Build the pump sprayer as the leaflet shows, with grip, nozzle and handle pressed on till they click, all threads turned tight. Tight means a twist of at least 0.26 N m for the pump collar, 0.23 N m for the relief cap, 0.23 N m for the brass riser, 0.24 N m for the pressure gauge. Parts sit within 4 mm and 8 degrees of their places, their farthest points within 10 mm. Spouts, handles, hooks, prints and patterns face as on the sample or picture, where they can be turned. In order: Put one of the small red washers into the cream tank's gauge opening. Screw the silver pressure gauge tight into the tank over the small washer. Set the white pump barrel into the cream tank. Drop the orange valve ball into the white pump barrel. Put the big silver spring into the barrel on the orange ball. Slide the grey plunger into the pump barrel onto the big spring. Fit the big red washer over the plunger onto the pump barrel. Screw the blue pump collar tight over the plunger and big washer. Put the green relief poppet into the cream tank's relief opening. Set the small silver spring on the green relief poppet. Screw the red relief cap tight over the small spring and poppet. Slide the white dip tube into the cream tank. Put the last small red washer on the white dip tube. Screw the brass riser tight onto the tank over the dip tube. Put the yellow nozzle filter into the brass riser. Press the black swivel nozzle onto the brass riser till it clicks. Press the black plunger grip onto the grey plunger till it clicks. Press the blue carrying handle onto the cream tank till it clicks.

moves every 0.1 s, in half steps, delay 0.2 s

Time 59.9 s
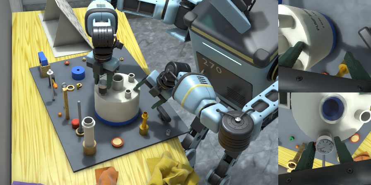C542 R480728512499600501593501464042e477677589 L519744516451583525574555461091e584700435

hold
R498502500500500500484
hold
hold
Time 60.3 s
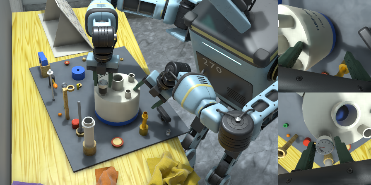C542 R480728512499600500600501492042e477677589 L519744516451583525574555461091e584700435

hold
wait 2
R500500500500546500500
R500500498500590500500
R500500498500604500500
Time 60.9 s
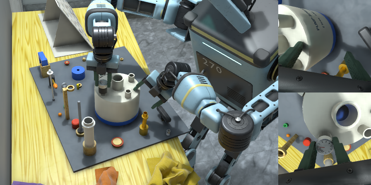C542 R480728511499600500600501492034e477677589 L519744516451583525574555461091e584700435

R500500498500606502500e500494500
R500500498500604502500
R498500498500604502500e502490502
R498500498500606502500
